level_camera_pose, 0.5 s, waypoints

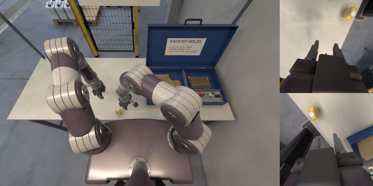R -94 793 311, 1 100 -1, 38 0 92, 45. L -284 759 389, 1 100 1, 0 1 -100, 50. Base. Head 0 62. Camera 1753, 0 88 47, 100 0 0
R476698328501600499538500592045 L429690347501600501500501400050 B500500500 E500500

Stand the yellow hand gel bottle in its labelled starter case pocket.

R477698328501600499538500592045 L430690347500600501500501400050 B489572501
